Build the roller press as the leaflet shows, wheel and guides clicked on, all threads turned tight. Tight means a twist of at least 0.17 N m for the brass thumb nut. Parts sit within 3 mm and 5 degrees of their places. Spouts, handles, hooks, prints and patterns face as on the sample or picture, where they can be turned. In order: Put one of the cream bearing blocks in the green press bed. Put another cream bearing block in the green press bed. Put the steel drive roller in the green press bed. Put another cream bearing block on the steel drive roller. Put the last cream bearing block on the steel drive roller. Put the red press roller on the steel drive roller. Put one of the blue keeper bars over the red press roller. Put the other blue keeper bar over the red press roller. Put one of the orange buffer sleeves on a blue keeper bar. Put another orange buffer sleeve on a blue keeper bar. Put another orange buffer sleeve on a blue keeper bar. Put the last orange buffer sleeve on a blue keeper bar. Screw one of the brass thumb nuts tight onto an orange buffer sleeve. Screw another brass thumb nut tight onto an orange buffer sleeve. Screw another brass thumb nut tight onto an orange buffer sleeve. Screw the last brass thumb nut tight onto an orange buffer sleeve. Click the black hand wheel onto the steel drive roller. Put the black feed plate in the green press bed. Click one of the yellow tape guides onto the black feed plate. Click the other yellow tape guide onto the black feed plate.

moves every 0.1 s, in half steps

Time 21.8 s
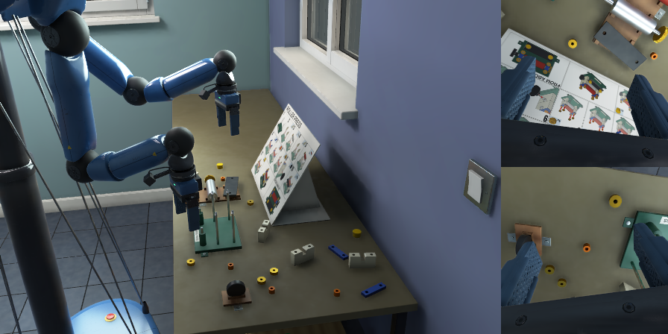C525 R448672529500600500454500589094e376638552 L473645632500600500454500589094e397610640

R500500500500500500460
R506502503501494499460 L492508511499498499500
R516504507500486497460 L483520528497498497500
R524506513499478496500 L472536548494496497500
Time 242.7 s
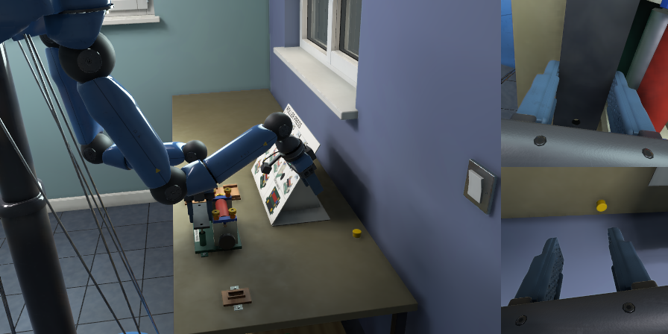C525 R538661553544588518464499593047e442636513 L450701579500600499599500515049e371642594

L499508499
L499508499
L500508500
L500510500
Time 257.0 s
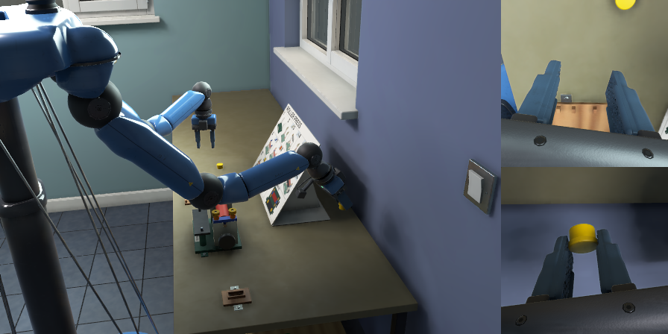C525 R565687573552582523459500591027e462647525 L445687700500600500600500498048e396648640

R469460497 L520540534518506498500
R435474498 L529556548527506498500
R408490496 L536564555531508497500
R395496495 L536564555531508497500
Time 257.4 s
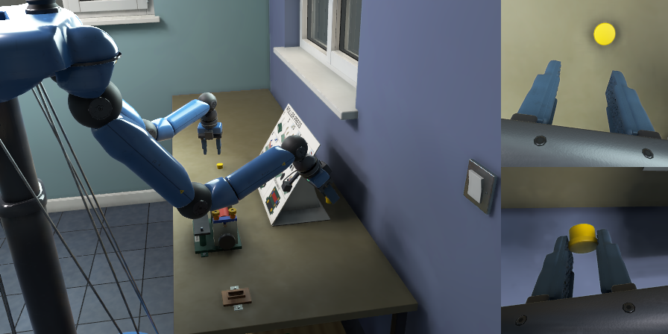C525 R552680572552582523460500591027e453654523 L451700710502598518600500493048e397647640

R392498495500500500500 L530556549530508498500
R392498495 L523542537523506500500
R392498495 L514524523516504498500
R392500495 L507508510
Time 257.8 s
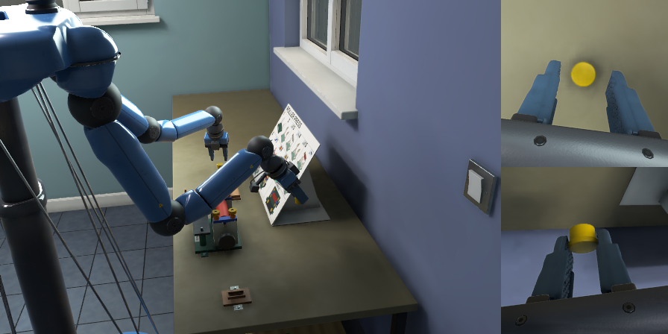C525 R531680571553582523460500591027e435663517 L456709718503595532599501489048e400645640

R391500494
R391498494
R392500495
R392500495 L500500500
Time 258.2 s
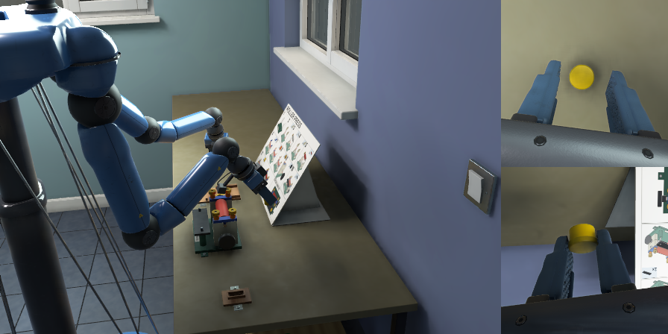C525 R504679570553582523460500592027e419667509 L457709719504594534599500488048e400645640

R392500495
R392500495
R392500495
R392500495
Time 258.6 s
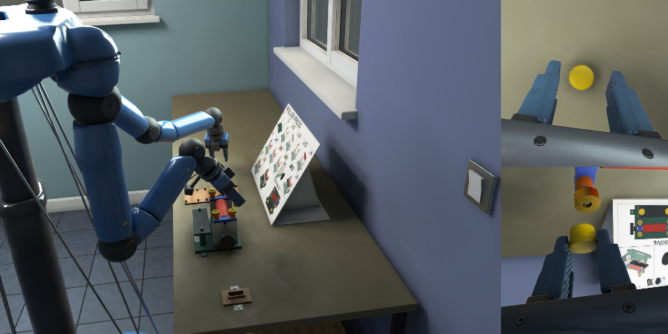C525 R483679569553582523460500592027e407668498 L457710719504594534599500488048e400645640

R392502495
R395508495
R411528496
R445562499
